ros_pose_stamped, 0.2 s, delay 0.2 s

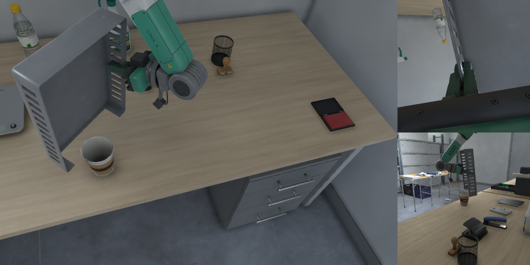R 363 -134 294, -66 -71 -25, 73 -68 0, 3. Camera 1006 -157 849, -55 25 -80, 30 95 9
pose: {position: {x: 0.3630, y: -0.1343, z: 0.2940}, orientation: {x: 0.725, y: 0.316, z: -0.561, w: 0.245}}
gripper: {position: 0.0028}

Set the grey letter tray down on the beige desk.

pose: {position: {x: 0.3595, y: -0.0884, z: 0.3093}, orientation: {x: 0.802, y: 0.329, z: -0.457, w: 0.200}}
gripper: {position: 0.0004}
